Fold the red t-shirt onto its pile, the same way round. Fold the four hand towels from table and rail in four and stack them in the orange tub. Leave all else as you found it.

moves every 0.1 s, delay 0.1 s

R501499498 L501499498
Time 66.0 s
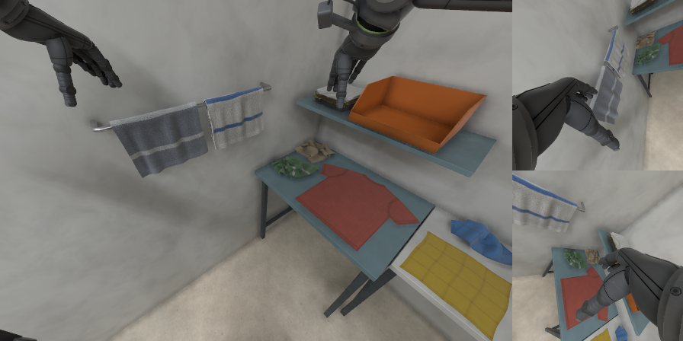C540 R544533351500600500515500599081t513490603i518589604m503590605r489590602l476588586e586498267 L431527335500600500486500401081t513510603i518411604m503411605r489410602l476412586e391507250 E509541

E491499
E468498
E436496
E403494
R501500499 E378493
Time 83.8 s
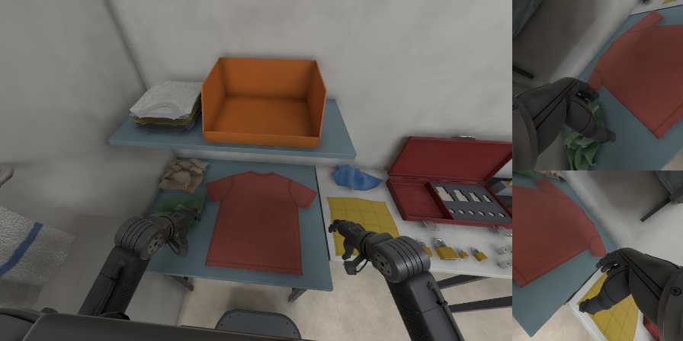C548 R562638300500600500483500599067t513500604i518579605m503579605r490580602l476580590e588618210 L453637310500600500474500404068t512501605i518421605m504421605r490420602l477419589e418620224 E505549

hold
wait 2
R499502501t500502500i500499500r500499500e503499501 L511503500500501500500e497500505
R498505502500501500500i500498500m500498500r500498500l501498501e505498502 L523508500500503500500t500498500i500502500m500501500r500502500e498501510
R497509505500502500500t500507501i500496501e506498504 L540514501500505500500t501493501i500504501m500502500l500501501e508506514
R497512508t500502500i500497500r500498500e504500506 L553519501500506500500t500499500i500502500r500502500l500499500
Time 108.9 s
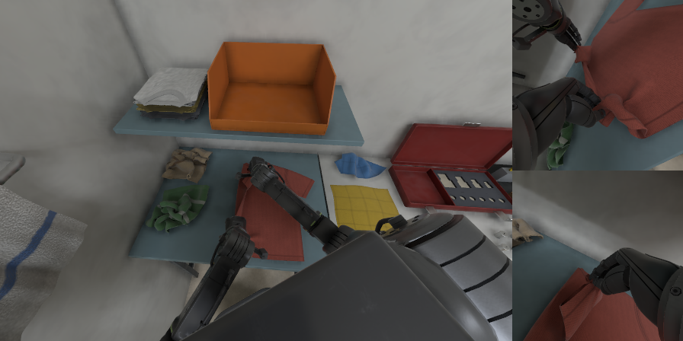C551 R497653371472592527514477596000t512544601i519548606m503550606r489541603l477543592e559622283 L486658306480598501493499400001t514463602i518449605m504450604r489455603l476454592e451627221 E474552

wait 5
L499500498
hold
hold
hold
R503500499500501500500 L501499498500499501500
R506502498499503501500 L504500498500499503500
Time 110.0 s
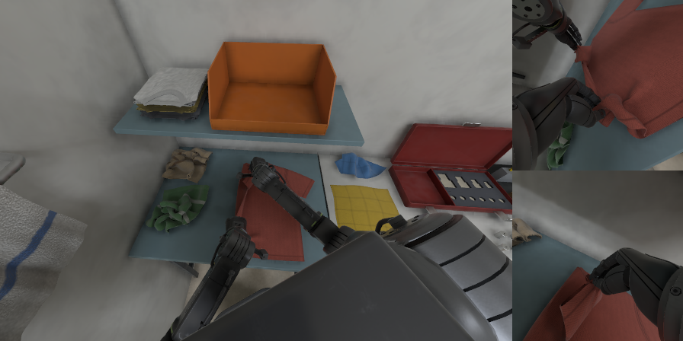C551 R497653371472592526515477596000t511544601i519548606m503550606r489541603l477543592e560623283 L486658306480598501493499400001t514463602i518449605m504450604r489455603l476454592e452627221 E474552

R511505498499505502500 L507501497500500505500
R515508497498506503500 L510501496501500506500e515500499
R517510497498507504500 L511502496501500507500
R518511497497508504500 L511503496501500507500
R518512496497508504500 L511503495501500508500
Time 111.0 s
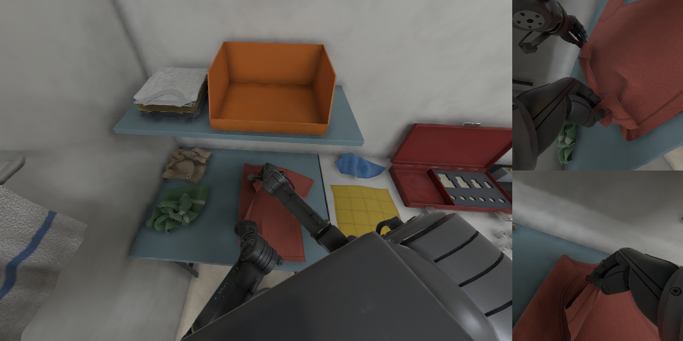C551 R509661369467591525532486594000t511544601i519547606m503550606r489541603l477543592e563624276 L493661304462592502493500400001t514463602i518449605m504450605r489455603l476454592e460627222 E474552

R513512497496503504500 L508507496501500508500e514499499
R510509497497503503500 L506506496500500506500
R506505498
hold
hold
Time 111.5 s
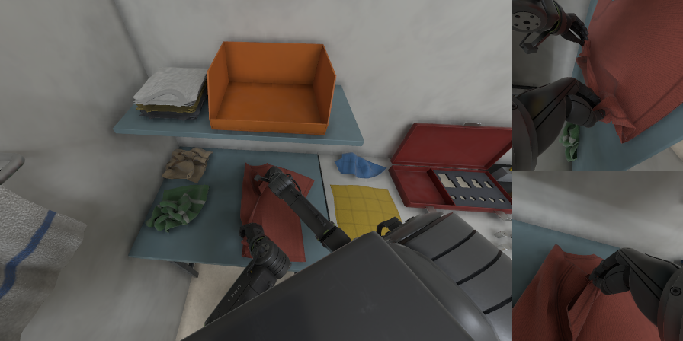C551 R513665369464591522536492593000t511544601i519547606m503550606r489541603l477543592e565624275 L495663303454589503493500400001t514463602i518449605m504450605r489455603l476454592e464626222 E474552

R500500499
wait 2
R497496499 L498498499
R494493499501499500500 L496496500
R489488500 L492494501501500499500
R485485500502499500500 L489492501
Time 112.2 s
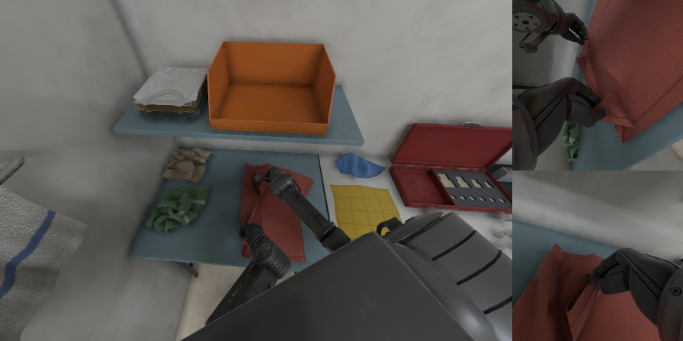C551 R512664368464590522536492593000t511544601i519547606m503550606r489541603l477543592e564624275 L495663303453588503493500400001t514463602i518449605m504450605r489455603l476454592e464626221 E474552

R482484501502499500500 L487491501500500498500
R480484501502498500500 L487491501500500498500
R480486501502498500500 L486493501500500498500
R479488501502498500500 L486495500500500498500
R478490501502499500500 L486496500
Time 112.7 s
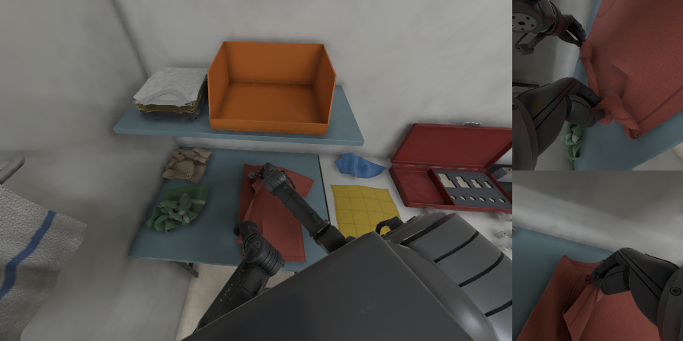C551 R506659369463590523534490593000t511544601i519547606m503550606r489541603l477543592e561624277 L491660304455589503493500400001t514463602i518449605m504450605r489455603l476454592e461627221 E474552

R477492500502499500500e486500507 L485497500501500498500
R475494500 L484498500
R475495500 L484499500e495501493
R480498500500500501500 L488499500500500500500e501500492
R487499500 L492501499500500501500e506500492
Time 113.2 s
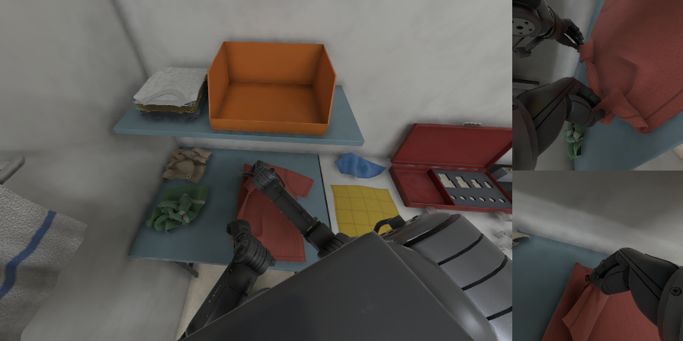C551 R496656370463590525533488594000t511544601i519547606m503550606r489541603l477543592e554624279 L484659304458591504493501400001t514463602i518449605m504450605r489455603l476454592e457627218 E474552

R496504499499501502500 L497503499500500502500
R503509498499502503500 L500506498500500503500
R510515497499502504500 L503509497500500503500
R515519497498502504500 L505511497500500503500e498500503
R518519497 L506510497501500503500
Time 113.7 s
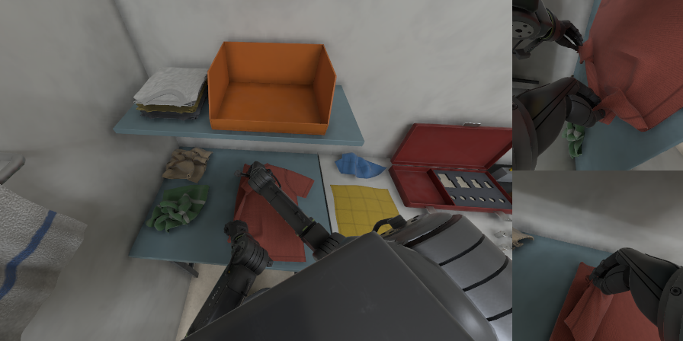C551 R496659370460589524535490593000t511544601i519547606m503550606r489541603l477543592e554625278 L484661304455589503493500400001t514463602i518449605m504450605r489455603l476454592e459627217 E474552

R518516497499501502500 L506509497
R513511497
R507506498
hold
L500500499
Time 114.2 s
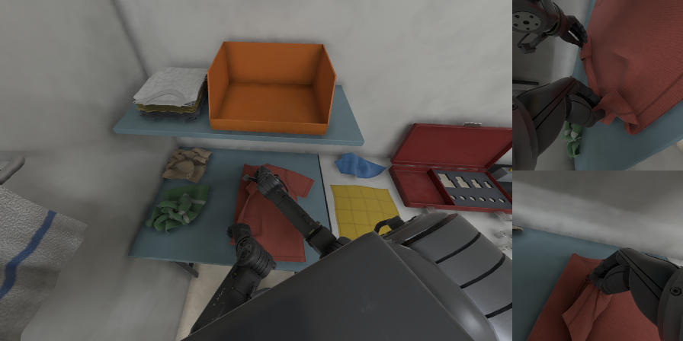C551 R501665369458588524536492593000t511544601i519547606m503550606r489541603l477543592e557625276 L485664304453588504493501400001t514463602i518449605m504450605r489455603l476454592e459627218 E474552

hold
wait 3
L503497499500500502500e500500505
L506494498500500503500e501499507
L509492498500501505500t500492497i499509497m500503499r500499500l500498500e507499506
L509492498499500506500t499503500i500503499m499500500r500495500l500495500e513498503
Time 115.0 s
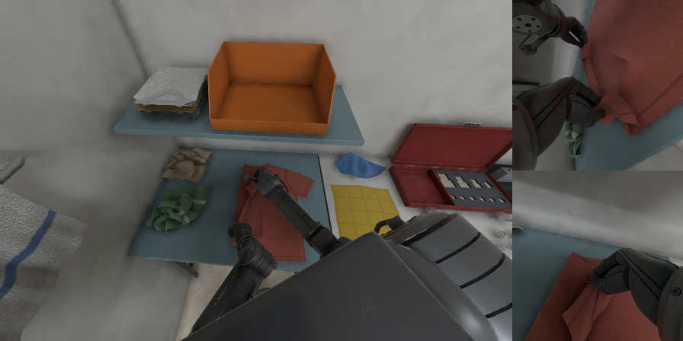C551 R501665369459588524536492593000t511544601i519547606m503550606r489541603l477543592e557625276 L486663304452587504493501400001t514463602i518449605m504450605r489455603l476454592e459627219 E474552

L508493498t499514502i500495500m500494501r501493499l500489500e513498501
L506494498t499511502i500499500m500498500r500494500l500494500e510499500
Lt499515502i500492500m500493500r500491500l500493500e506499499
L502497499t500505501i500498500m500498500r500496500l501498500
Lt500507500i500493500m500493500r500492500l501492500
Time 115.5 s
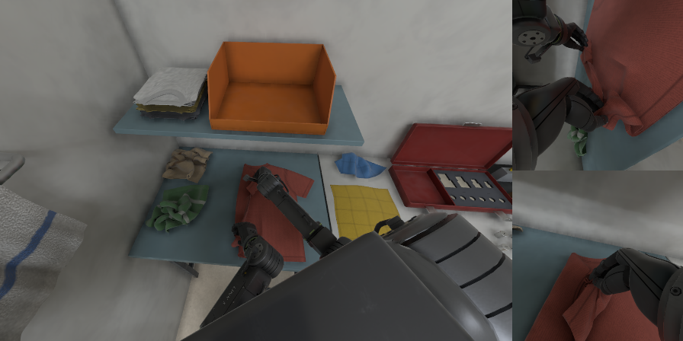C551 R501665369459588524536492593000t511544601i519547606m503550606r489541603l477543592e557625276 L489661303447585503493499400020t512477604i518445605m503445605r489445602l476444592e463627220 E474552

L501497499t500501500i500498500m500499500r500498500l500497500
L500496499500501497500t500506500i500493500m500494500r500493500l500493500
L498493499500501493500t500509500i500491500m500491500r500491500l500491500
L493487498500500488500
L487481498499500483500
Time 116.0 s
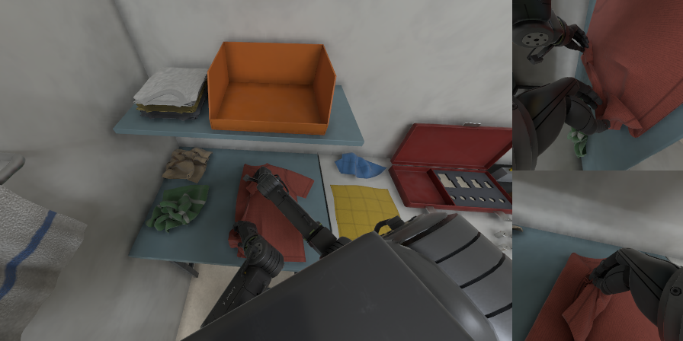C551 R501665369459588524536492593000t511544601i519547606m503550606r489541603l477543592e557625276 L489659303451587503492499400037t512485605i518436605m503436605r489435602l477433592e463627218 E474552

L482479498498500480500
L477480499498500479500e487502488
L472485499499500480500e483502488
L466490500499500481500e476502490
L459494500499500481500e464501493
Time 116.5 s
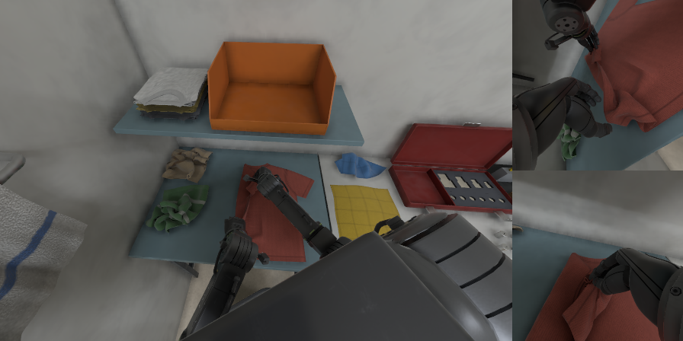C551 R501665369459588524536492593000t511544601i519547606m503550606r489541603l477543592e557625276 L483653303473596501492499400044t512489604i518433605m503432605r489432602l477431592e458628215 E474552

L453496501499499482500e458499494
L455497502499499484500e454497497
L462497502500499488500e455495499
L475497501500500492500
L487498500
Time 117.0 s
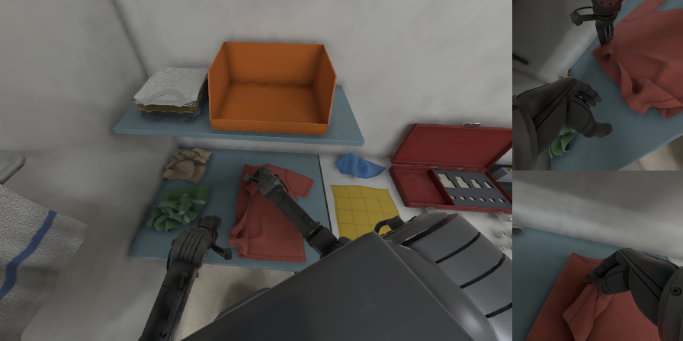C551 R501665369459588524536492593000t511544601i519547606m503550606r489541603l477543592e557625276 L467652304498600500493500400044t512489604i518433605m503432605r489432602l477431592e440627213 E474552

hold
hold
hold
hold
L500501499500501500500
L502504497498505500500
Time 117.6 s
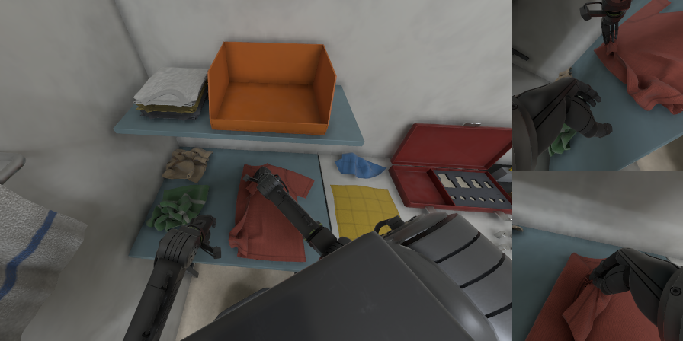C551 R501665369459588524536492593000t511544601i519547606m503550606r489541603l477543592e557625276 L464652304500600500492500400044t512489604i518433605m503432605r489432602l477431592e438626213 E474552

L506510495496513500500e496499503
L509518493493523499500e494499506
L512523490492534497500e491498508
L515525488493542493500e488497510
L515524487496548489500e486496512
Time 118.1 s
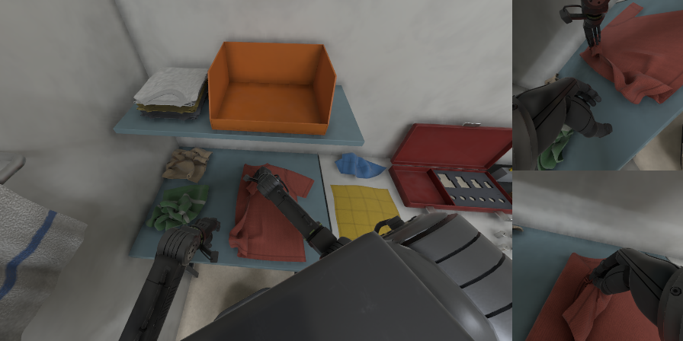C551 R501665369459588524536492593000t511544601i519547606m503550606r489541603l477543592e557625276 L467656302500600493471494404044t512489604i518433605m503432605r489432602l477431592e436626214 E474552

L514519489502550484500e484495513
L511511493508549479500e483494514
L507502498514544476500
L503495503519536474500
L500490508522527475500e486494512
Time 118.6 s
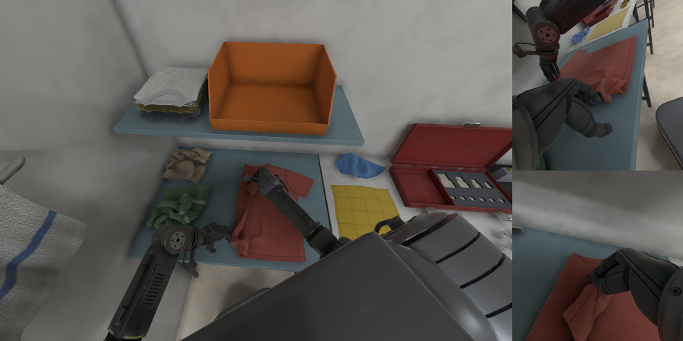C551 R501665369459588524536492593000t511544601i519547606m503550606r489541603l477543592e557625276 L473664299518598493416512447044t512489604i518433605m503432605r489432602l477431592e429624220 E474552

L496487511522519477500e488495510
L495487511520512482500e490496508
L495489509514507487500e493497506
L497493505509503493500e496498504
hold
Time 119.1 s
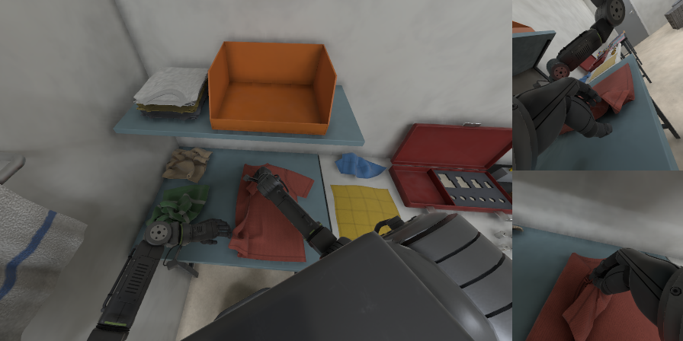C551 R501665369459588524536492593000t511544601i519547606m503550606r489541603l477543592e557625276 L473659303543589511414545474044t512489604i518433605m503432605r489432602l477431592e425622222 E474552

hold
hold
hold
hold
hold
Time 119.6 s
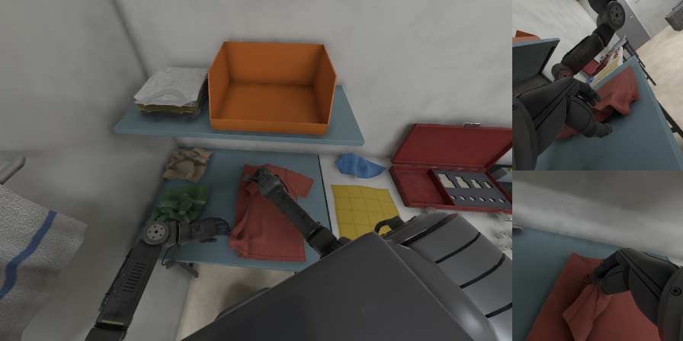C551 R501665369459588524536492593000t511544601i519547606m503550606r489541603l477543592e557625276 L472658304545588513415547476044t512489604i518433605m503432605r489432602l477431592e425622222 E474552

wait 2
L501503499500501499500
L502507500t500499500r500501500l500501500
L505512500500502498500t501494500i500503500m500501500
L507516501500502497500t500498500i500502500m500502500r500502500
L509516501501502497500t500494500i500503500l500501500
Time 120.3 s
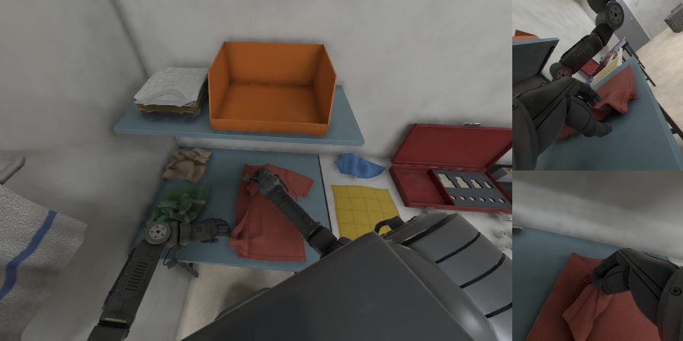C551 R501665369459588524536492593000t511544601i519547606m503550606r489541603l477543592e557625276 L474662304547588512415548477039t513485605i518434605m503433605r489433602l477431592e427622224 E474552

L511515501501502498500t500501500i500501500
L514513501i500499500
L516512502t500503500i500499500
L515509502
L513506502500500500500e504500507
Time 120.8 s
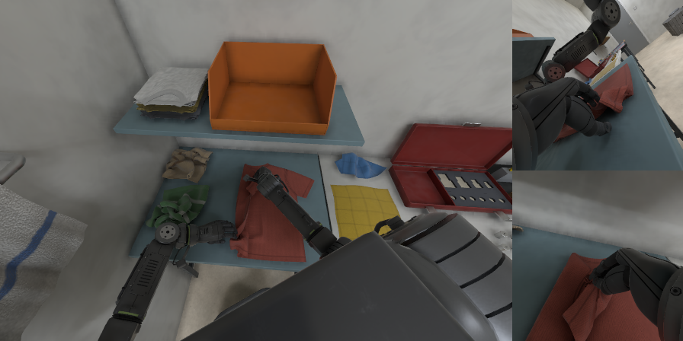C551 R501665369459588524536492593000t511544601i519547606m503550606r489541603l477543592e557625276 L479667305549586512416550479040t513486605i518435605m503434605r489434602l477432592e431623227 E474552

Le500499505
L505502500
hold
Lt500503500
hold
Lt500504500
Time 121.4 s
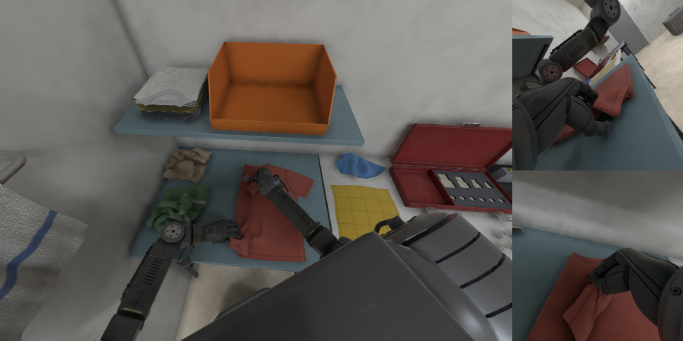C551 R501665369459588524536492593000t511544601i519547606m503550606r489541603l477543592e557625276 L481668306549587512416550479038t513485604i518435605m503434605r489434602l477432592e431623228 E474552

Lt500500501i500503500m500503500r500503500l500501500
Lt500498500i500502500m500501500r500506500l500506500
Lt500492499i500505499m500502499
L501501499t501485497i500508499m500504499r500505500l500506500
Lt501485497i500509499m500505499
Lt500506502i500498501m500500501r500497500l500497500
Lt499508502i500498501r500499500l500500499
